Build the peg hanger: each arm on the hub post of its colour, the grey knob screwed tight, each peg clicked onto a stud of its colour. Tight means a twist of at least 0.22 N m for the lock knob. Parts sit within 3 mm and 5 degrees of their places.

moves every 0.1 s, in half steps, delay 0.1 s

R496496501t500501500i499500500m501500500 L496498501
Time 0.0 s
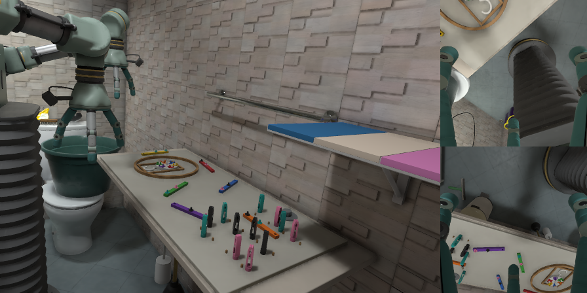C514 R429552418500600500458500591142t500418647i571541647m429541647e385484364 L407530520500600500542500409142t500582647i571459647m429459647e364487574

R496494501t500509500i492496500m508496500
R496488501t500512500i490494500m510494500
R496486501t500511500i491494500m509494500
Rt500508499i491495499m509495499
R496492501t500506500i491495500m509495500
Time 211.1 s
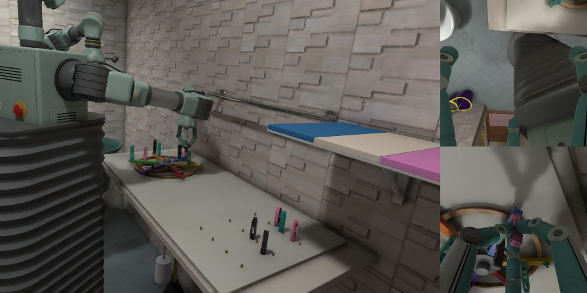C514 R469591587502600498589497454007t500493645i511507645m488507646e484535520 L373530558500600500593500464142t500582647i571459647m429459647e316491593

hold
hold
hold
Rt500507496i488493494m513493494
R497516497t500499500i499500500m501500500
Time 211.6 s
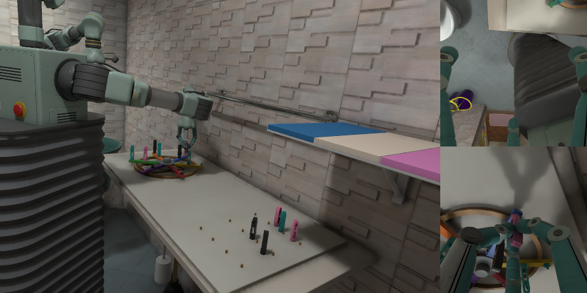C514 R469592587502600498589497454006t500493644i511506645m488506645e484535520 L373530558500600500593500464142t500582647i571459647m429459647e316491593

Rt500498500i501501500m499501500
R499506496t500496501i502502500m498502500
R499484496t500496501i502503500m498503500
R501458494500502500500t500489501i507505500m494505500
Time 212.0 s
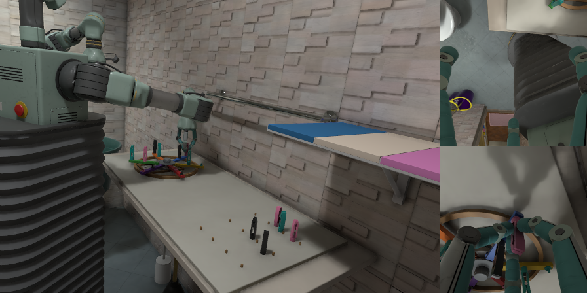C514 R469593587502600497589497454012t500490645i514507645m485507646e484536520 L373530559500600500593500464142t500582647i571459647m429459647e316491593

R503430487500504500500t500488501i508506501m492506500
R506416474500508498500t500490501i506504501m495504500
R518426444498516499500t500494501i502502501
R531450415498524499500
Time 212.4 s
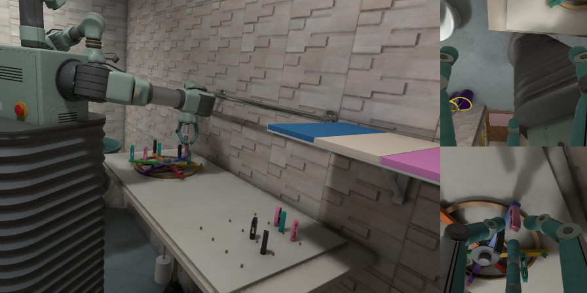C514 R470583584502600497587497451031t500478646i521512646m479512646e487529517 L373530559500600500593500464142t500582647i571459647m429459647e316491593

R543476387496530499500e552500406
R550492371496534499500
R554500362495538497500
R553502360495540497500
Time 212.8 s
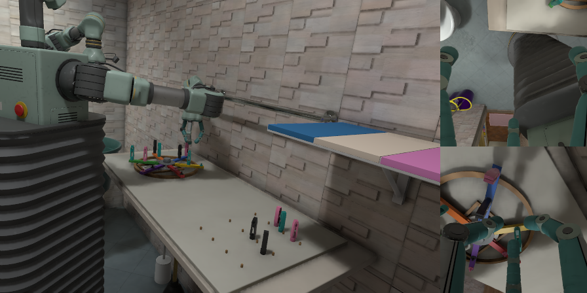C514 R477580568502600495579495438032t500477646i521512646m479512646e493529506 L373530559500600500593500464142t500582647i571459647m429459647e316491593

R553504360495540497500
R551504360495538497500
R553504360495538495500
R553504360495538495500
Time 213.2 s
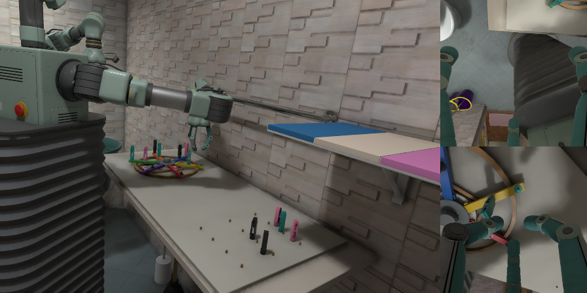C514 R487581543503600492561492421032t500477646i520512646m479512646e501529479 L373530559500600500593500464142t500582647i571459647m429459647e316491593

R554504362495540495500
R553504360495540495500
R553504360495540495500
R553502360495538495500
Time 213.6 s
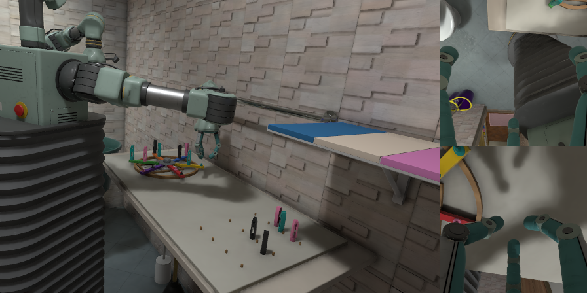C514 R495582524503599490545489411032t500477646i520512646m479512646e502527463 L373530558500600500593500464142t500582647i571459647m429459647e316491593

R553504360495538495500
R553502360496538493500
R553504360496538493500
R553504360496538493500
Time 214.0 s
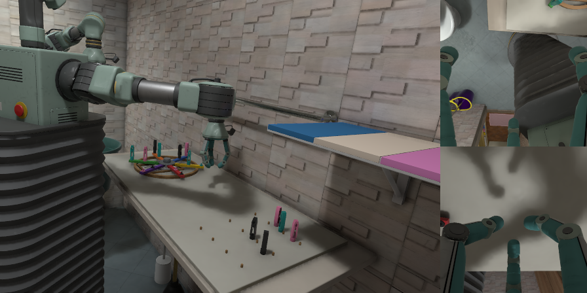C514 R505583499504599486522486404032t500477646i520512646m479512646e497518437 L373530558500600500593500464142t500582647i571459647m429459647e316491593

R553504360496538493500
R553502360496540493500
R553502360496540493500
R551502360496538493500
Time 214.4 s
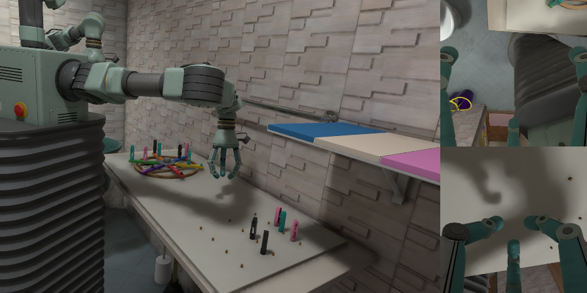C514 R514584477504599483500483401032t500477646i520512646m479512646e489509421 L373530558500600500593500464142t500582647i571459647m429459647e316491593

R553504360496538491500e454474437
R553504360496538491500e456482443
R554504362496538491500e459488450
R552504362496538491500e463490457
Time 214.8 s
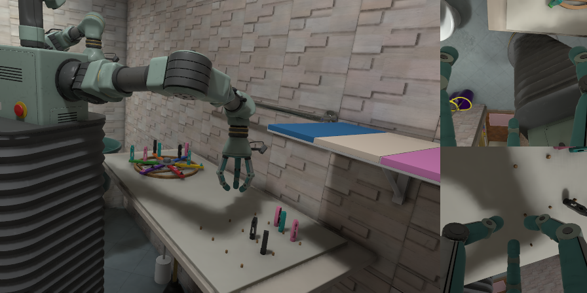C514 R522585457504598481482482403032t500477646i520512646m479512646e483506413 L373530558500600500593500464142t500582647i571459647m429459647e316491593

R551502369496536491500e469492466
R545502378496534493500e475496473
R538504399499528494500e483502481
R528504419501522496500e488510484
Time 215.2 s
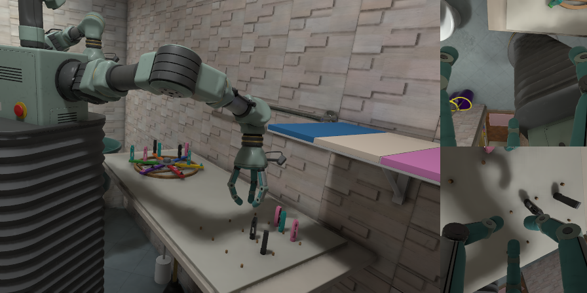C514 R531586435504597478460481410032t500477646i520512646m479512646e477504406 L373530558500600500593500464142t500582647i571459647m429459647e316491593

R517508449504512499500e494510491
R510508471506506501500
R504506489506502501500
R499502496
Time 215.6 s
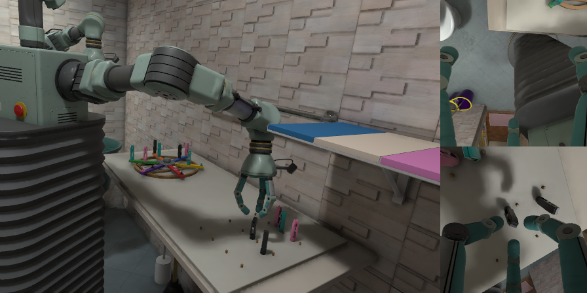C514 R533588428503598480455484412032t500477646i520512646m479512646e475506404 L373530558500600500593500464142t500582647i571459647m429459647e316491593

hold
hold
hold
R498514499500496500500
R497530497500492502500
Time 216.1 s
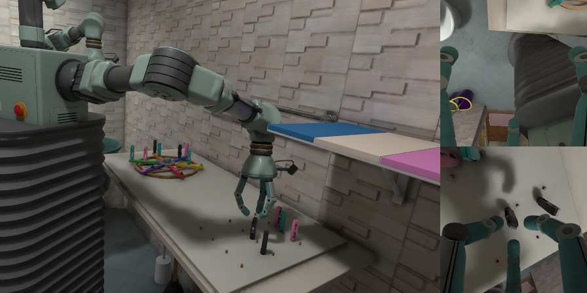C514 R533588428503598481455484412032t500477646i520512646m479512646e475506404 L373530559500600500593500464142t500582647i571459647m429459647e316491593

R495542497
R496542499500494500500
R496530501
hold
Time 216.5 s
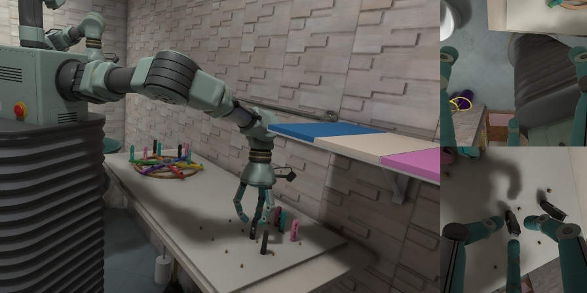C514 R533595428503598481459484410032t500477646i520512646m479512646e476508405 L373530558500600500593500464142t500582647i571459647m429459647e316491593

R498502499
hold
hold
R498498499t500504500i496498500m503498500
R498500499
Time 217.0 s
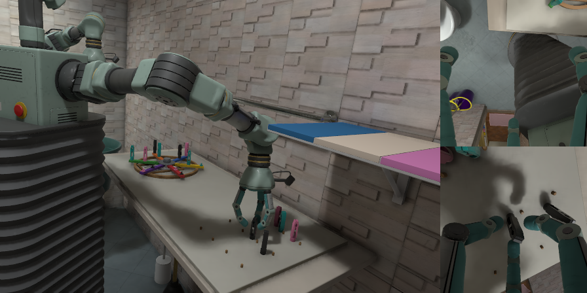C514 R533596428504598481459484410032t500477646i520512646m479512646e477509405 L373530559500600500593500464142t500582647i571459647m429459647e316491593

Rt500504500i496498500
Rt500504500i496497500m503498500
Rt500504500i496497500m503498500
R498494499t500504500i496497500m503498500
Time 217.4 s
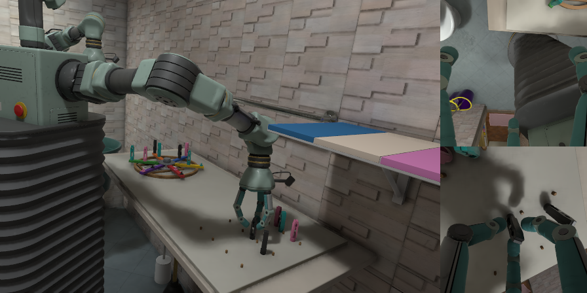C514 R533597428504598481459484410022t500482646i516509647m482510646e477509405 L373530559500600500593500464142t500582647i571459647m429459647e316491593

R498478499t500504500i496498500m503498500
R498460499t500504500i495498500m503498500
R498448499t500504500i495498500m504498500e493484496
R496446501498500499500t500504500i500500499m500501500e493484496
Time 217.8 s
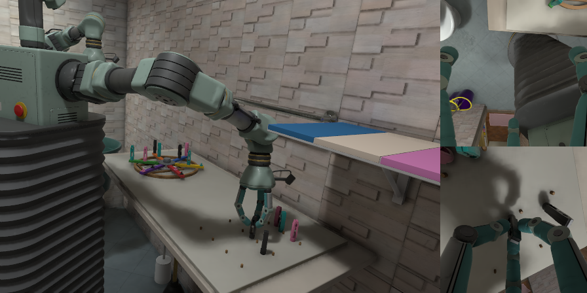C514 R533594428504598481459484410014t500486646i512507647m484508646e476508405 L373530558500600500593500464142t500582647i571459647m429459647e316491593

R490458509495502497500
R483470523493504496500t500506497i489494494m510495495
R468482547495508497500t500512493i479489488m520488489
R453488573498512499500t500517489i474486483m525485483
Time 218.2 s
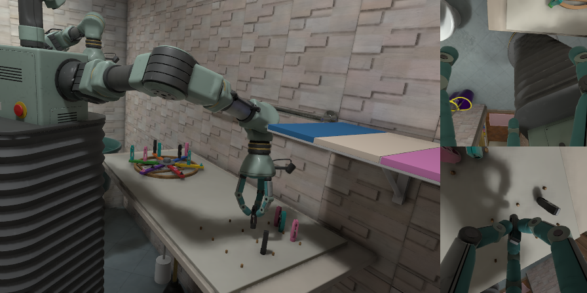C514 R532588429505598479458483411012t500490646i512506646m485509647e475505404 L373530558500600500593500464142t500582647i571459647m429459647e316491593

R438490595502516500500t500516490
R427492610504518499500e521512520
R423492617506520499500i476489484m525488484
R421492619506522501500
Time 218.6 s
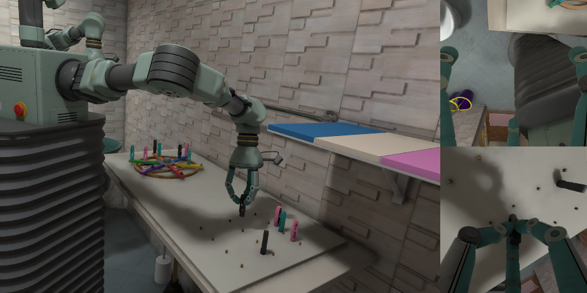C514 R523586445504598479450483415007t500491645i510505646m486507646e478505407 L373530559500600500593500464142t500582647i571459647m429459647e316491593

R421490619506522501500
R421490619506522501500
R421492619506520501500
R421492619506520501500e548536563
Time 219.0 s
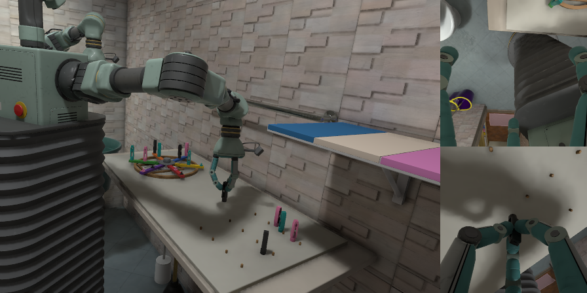C514 R512585462502598481442486420007t500491645i510505646m486507646e482507412 L373530558500600500593500464142t500582647i571459647m429459647e316491593

R421492619507520503500e552544572
R421492619507522503500
R421490619504522501500
R421492619504522501500
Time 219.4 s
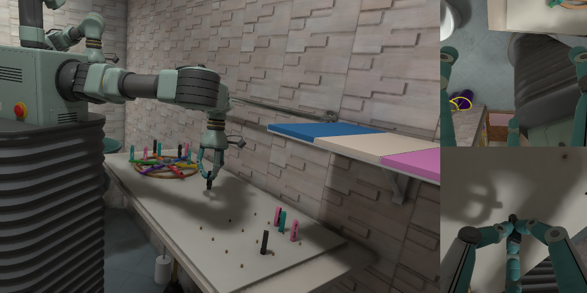C514 R500585481499599484433488427007t500491645i510505646m486507646e489514422 L373530559500600500593500464142t500582647i571459647m429459647e316491593

R421492619504520501500
R422490621507520503500i475490484m525489484
R421490619505520503500
R423490617505520503500
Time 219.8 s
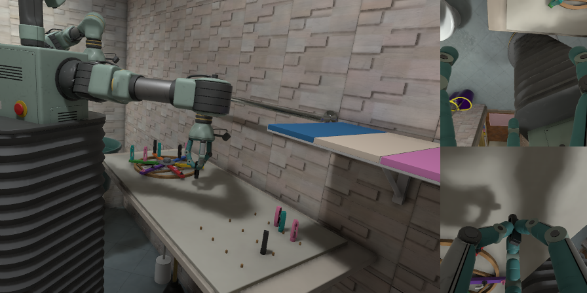C514 R486584503497599487424489436007t500491645i510505646m486507646e499520443 L373530559500600500593500464142t500582647i571459647m429459647e316491594

R430494605504520501500
R441498588504516501500
R458510559502512501500
R473520535
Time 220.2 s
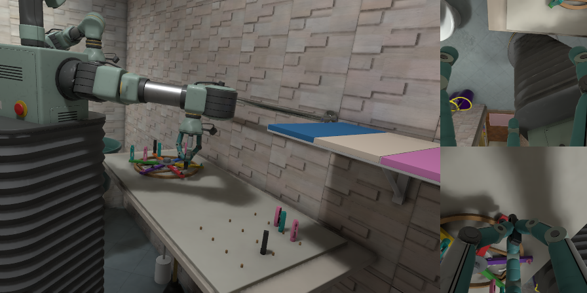C514 R477583518495599490419490443007t500492645i510505646m486507646e501523457 L373530559500600500593500464142t500582647i571459647m429459647e316491594

R487520515
hold
R498504499502500500500i475491484
hold
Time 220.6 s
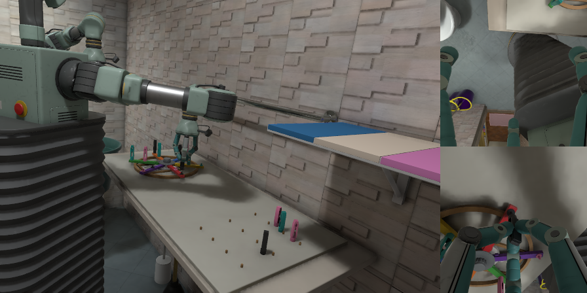C514 R474586523494599490417489445007t500492645i510505646m486507646e502525463 L373530558500600500593500464142t500582647i571459647m429459647e316491593

hold
hold
R494498501497490495500t500514492m526489483
R493498504493482489500
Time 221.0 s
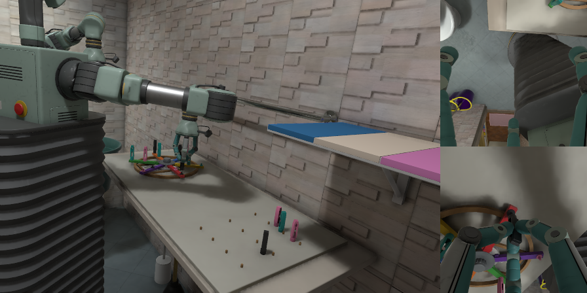C514 R474587523494599491417490445007t500492645i510505646m486507646e502525462 L373530559500600500593500464142t500582647i571459647m429459647e316491593

R491502504493482489500
R493504504
R496508501499496496500
R498510499
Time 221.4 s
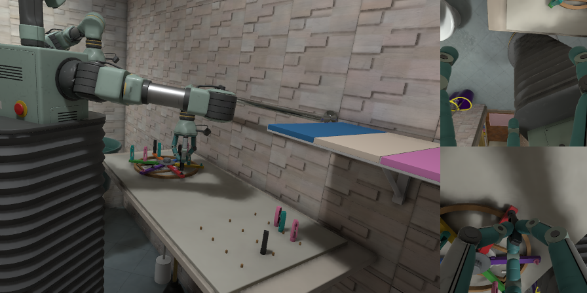C514 R473587523500599487421492439007t500492645i510505646m486507646e502526466 L373530559500600500593500464142t500582647i571459647m429459647e316491594

R498514499
R498518499
R498524500t500513492i474492484m527489483
R500532500
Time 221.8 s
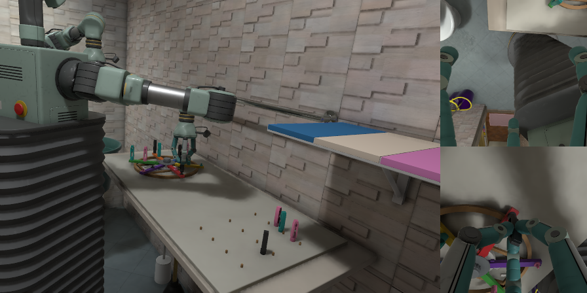C514 R473589523500599487422492438007t500492645i510505646m486507646e502527467 L373530558500600500593500464142t500582647i571459647m429459647e316491594

R500532498m526489483
Rt500514492i477486484m523487485
hold
hold
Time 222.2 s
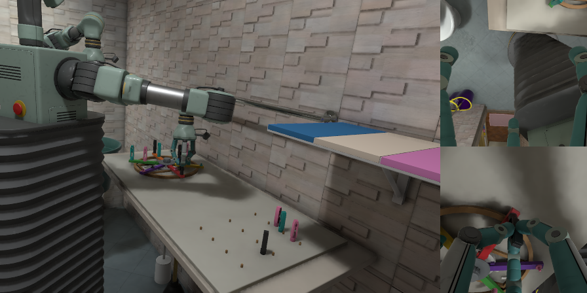C514 R473591523500599488422493438007t500493644i510505646m487508645e502527467 L373530558500600500593500464142t500582647i571459647m429459647e316491594

hold
hold
R500516498t500507496i487493493m512493494
R500514498t500499500i499500500m500500501
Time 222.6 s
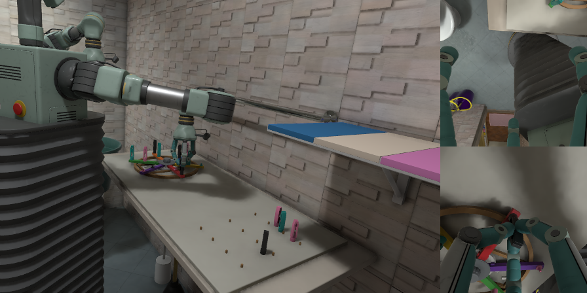C514 R473591523500599488422493438006t500493644i511504646m487507645e502528467 L373530558500600500593500464142t500582647i571459647m429459647e316491594

R500512498t500498500i501501500m499501500
R499506496t500496501i502502500m498502500
R497484497t500496501i502503500m497503500
R497460495t500490501i507506500m493505500
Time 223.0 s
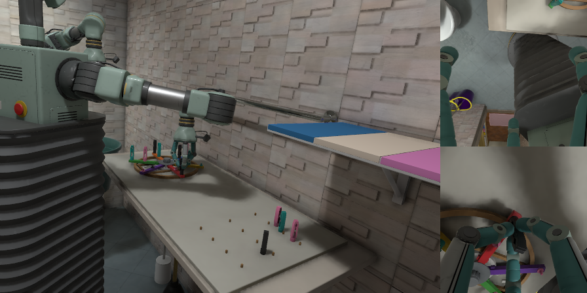C514 R474593524500599487422492438010t500491644i513505646m485508646e502528467 L373530559500600500593500464142t500582647i571459647m429459647e316491593

R500432490501502498500t500488501i508506500m491506500
R508418480501504498500t500490502m494504501
R522426456503508495500t500494502m499501501
R538448427503514493500t500497501i501501500m502499500
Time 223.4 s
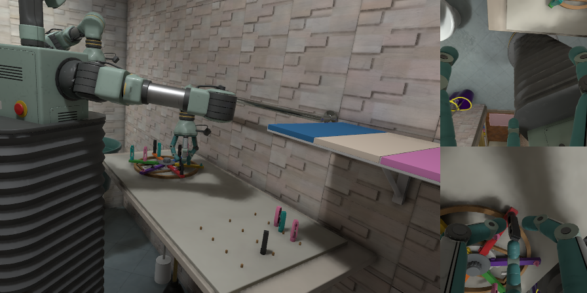C514 R474584522501599488421493439032t500479646i520511646m477513646e502524463 L373530559500600500593500464142t500582647i571459647m429459647e316491593

R553474401504520489500m503499500
R561492383505522488500t500499500
R565502376505524486500
R567504373507524486500e450472348
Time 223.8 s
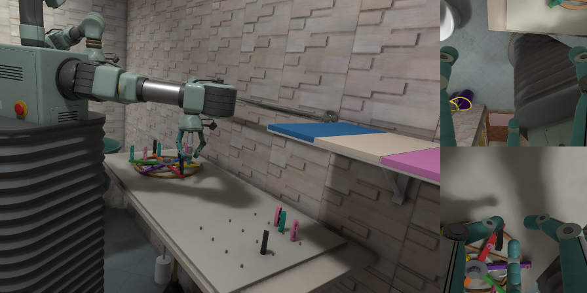C514 R483580507505599490415499448032t500477646i521512646m479512646e498519442 L373530558500600500593500464142t500582647i571459647m429459647e316491594

R567506373507524486500e439472354
R569506373507526488500e428472361
R569504373507526488500e422474369
R569506373507526488500
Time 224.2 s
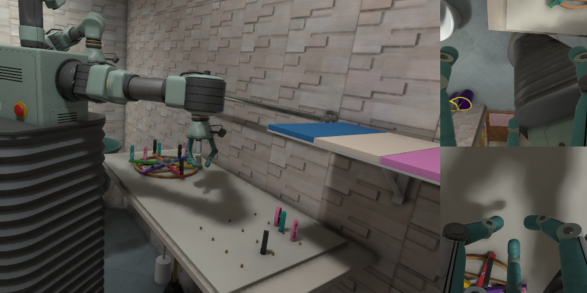C514 R494581487511599493409507460032t500477646i521512646m479512646e488514419 L373530558500600500593500464142t500582647i571459647m429459647e316491593

R569504373509524488500
R569506373509524488500
R568506371509524488500e414498414
R566506371509524488500
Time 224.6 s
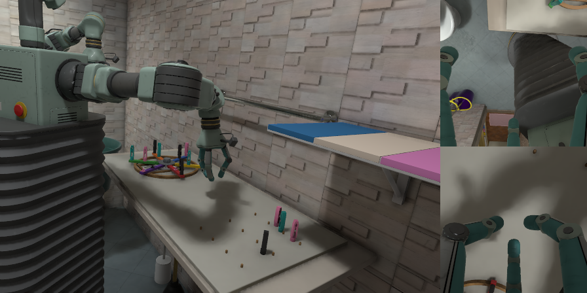C514 R506582467516599496405515473032t500477646i521512646m479512646e473511402 L373530558500600500593500464142t500582647i571459647m429459647e316491593

R567506373509524488500
R567506373512524489500
R569506373512524489500e436522454
R569506373512526489500e446526463
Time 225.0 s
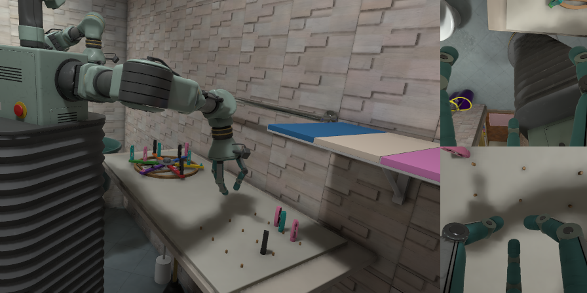C514 R516583450521598499403521485032t500477646i521512646m479512646e464512393 L373530558500600500593500464142t500582647i571459647m429459647e316491593

R569506373512524489500e451530468
R567506373512524489500e461532476
R564504378512522489500
R560506387510522489500
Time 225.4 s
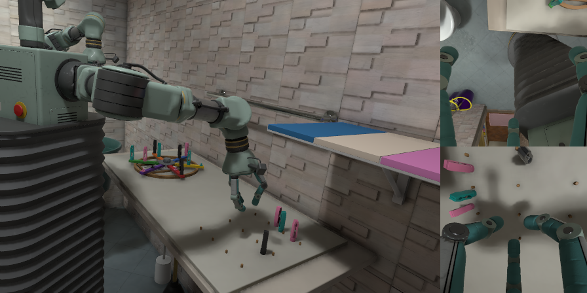C514 R529585427527596503404527502032t500477646i521512646m479512646e454518387 L373530558500600500593500464142t500582647i571459647m429459647e316491593

R548504408507518494500
R537506430503514497500
R522508456500508502500
R511508477497504505500
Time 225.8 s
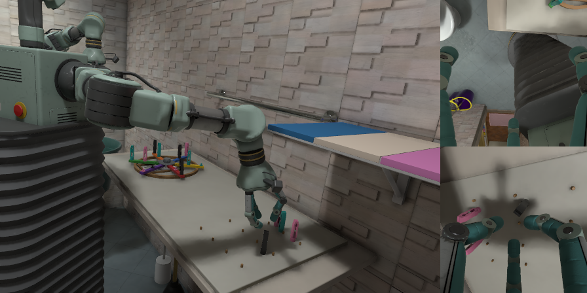C514 R536586414530595504405530511032t500477646i521512646m479512646e453520387 L373530558500600500593500464142t500582647i571459647m429459647e316491593

R504506491497502505500
hold
hold
hold
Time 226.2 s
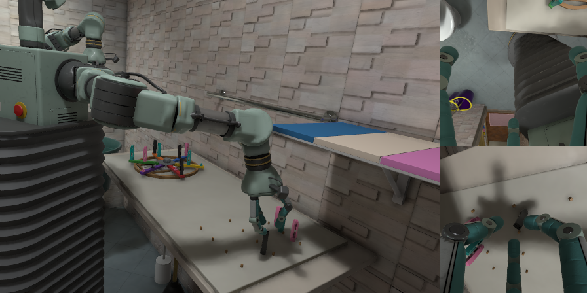C514 R538588411528596502405527513032t500477646i521512646m479512646e455520388 L373530559500600500593500464142t500582647i571459647m429459647e316491593

R496514499500502500500
R498532499
R498546500500504500500e510534506
R498546500
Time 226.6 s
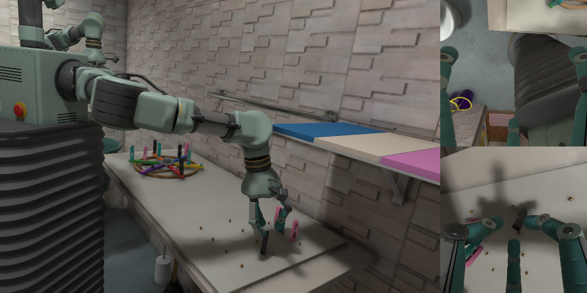C514 R538590411528596502405527513032t500477646i521512646m479512646e456521388 L373530558500600500593500464142t500582647i571459647m429459647e316491593

R498532500
hold
hold
hold
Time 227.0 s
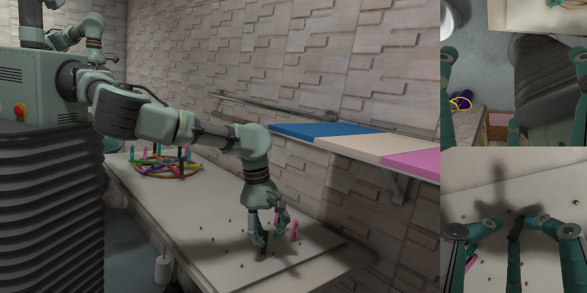C514 R538596411528596502405527515032t500477646i521512646m479512646e456525388 L373530558500600500593500464142t500582647i571459647m429459647e316491593

hold
R498500499t500504500i496498500m503497500
hold
R498500499t500505500m504497500
Rt500504500i496498500m504498500
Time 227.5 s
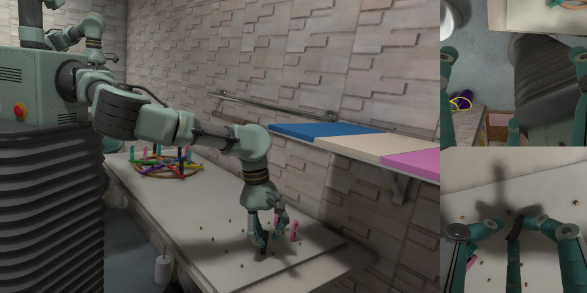C514 R538596411528596502405527515026t500479646i519510646m481511646e456525388 L373530559500600500593500464142t500582647i571459647m429459647e316491593

Rt500504500i496498500m504498500
R498494499t500504500m504498500
R498478499t500504500i496498500m504498500
R498460499t500504500i496498500m504498500
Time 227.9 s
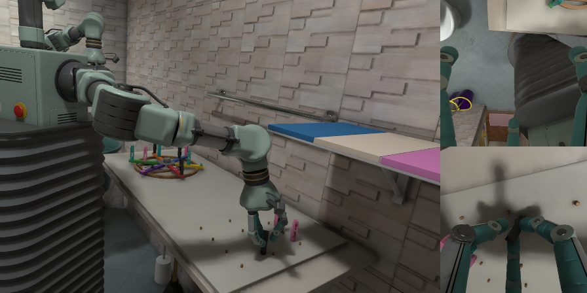C514 R538597411528596502405527515017t500484646i515508646m485508646e456525388 L373530558500600500593500464142t500582647i571459647m429459647e316491593

R496446499t500504500i500501500m500501500
R496444501501500498500t500505500m500500499
R492452508503500495500t500503498i493496496m507496496
R486466518504500493500t500509495i483490491m517490491
